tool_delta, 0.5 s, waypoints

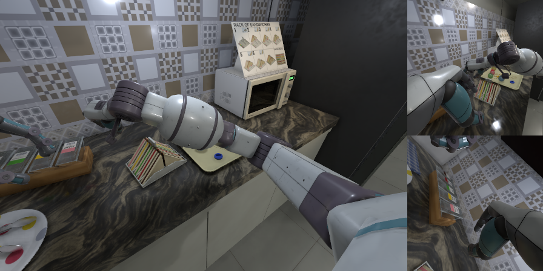R -342 318 510, -20 83 52, -91 -36 21, 22, tips 21 28 153, 22 87 155, 9 55 93. L -376 253 263, 50 85 15, 0 17 -98, 55, tips 22 -20 153, 30 -96 155, 6 -96 154. Base. Head -34 35. Camera 522, 0 57 82, 100 0 0

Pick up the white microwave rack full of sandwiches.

R467451486492461519486t502513498i502485498m500500498 L504482467490465526501t500500500i500500500m500500500 B500500500
